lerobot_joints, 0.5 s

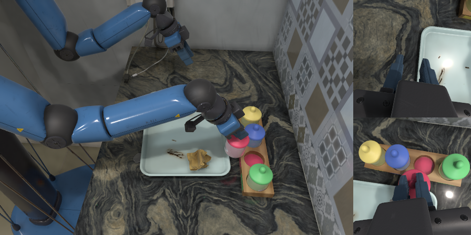R joints -15 32 71 4 -67 -6, 726 -25 145, 55 22 -80, 36 -93 -1, 16. L joints 13 8 111 6 -89 -11, 565 300 151, 50 0 -87, 0 -100 0, 32. Torso joints 775. Base. Camera 588 -517 752, -6 66 -75, 100 8 -1
{"right_j1.pos": -15.2, "right_j2.pos": 32.1, "right_j3.pos": 70.7, "right_j4.pos": 4.0, "right_j5.pos": -66.6, "right_j6.pos": -6.2, "right_grip.pos": 17, "left_j1.pos": 12.6, "left_j2.pos": 7.8, "left_j3.pos": 110.8, "left_j4.pos": 6.0, "left_j5.pos": -89.2, "left_j6.pos": -11.2, "left_grip.pos": 34, "t1.pos": 775.0, "forward.pos": 0.0, "left.pos": 0.0, "turn_left.pos": 0.0}

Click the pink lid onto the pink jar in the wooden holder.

{"right_j1.pos": -14.1, "right_j2.pos": 42.8, "right_j3.pos": 48.8, "right_j4.pos": 0.5, "right_j5.pos": -53.4, "right_j6.pos": -0.1, "right_grip.pos": 0, "left_j1.pos": 12.6, "left_j2.pos": 7.7, "left_j3.pos": 111.0, "left_j4.pos": 6.1, "left_j5.pos": -89.3, "left_j6.pos": -11.2, "left_grip.pos": 34, "t1.pos": 775.1, "forward.pos": 0.0, "left.pos": 0.1, "turn_left.pos": 0.0}
